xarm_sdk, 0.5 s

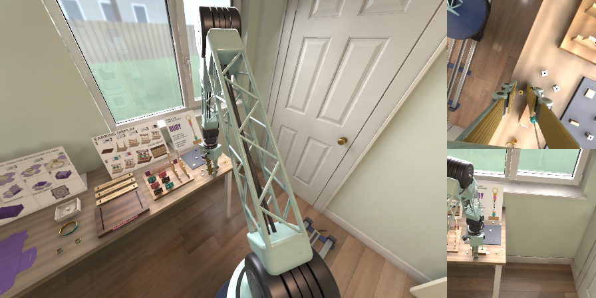R 676 -242 25, 0 0 -100, 96 27 0, 26. Base. Camera 49 156 790, 62 -50 -60, -62 -78 0
arm.set_servo_cartesian([675.9, -241.9, 24.9, 179.8, -0.1, 105.4])
arm.set_gripper_position(127)
base.move(0.0, 0.0, 0.0)

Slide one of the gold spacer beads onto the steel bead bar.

arm.set_servo_cartesian([675.5, -242.2, 25.5, 179.6, 0.0, 105.4])
arm.set_gripper_position(2)
base.move(0.1, 0.1, 0.0)
